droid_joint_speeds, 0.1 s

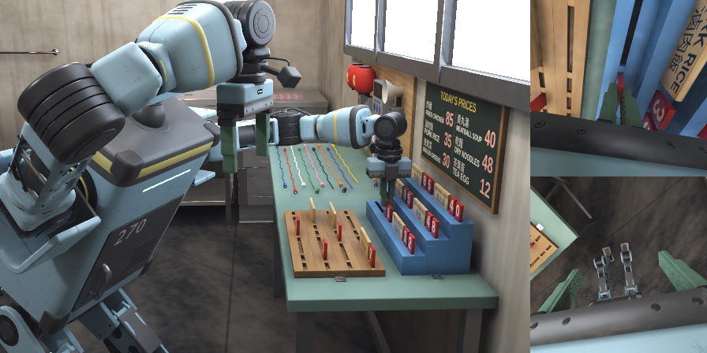R joints 160 30 -86 98 -53 106 -106, 415 -120 333, 0 0 -100, 0 -100 0, 110. L joints 119 71 -81 82 88 -96 -54, 519 530 71, 0 0 -100, 90 43 0, 7. Torso joints 336. Base. Camera 795 -901 541, -39 88 -27, 91 41 -1

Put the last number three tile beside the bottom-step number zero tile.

[0.00, 0.00, 0.00, 0.00, 0.00, 0.00, 0.00, 0.00, 0.00, 0.00, 0.00, -0.01, 0.00, 0.00, 0.00, 1.00, 0.000, 0.000, 0.000, 0.00]
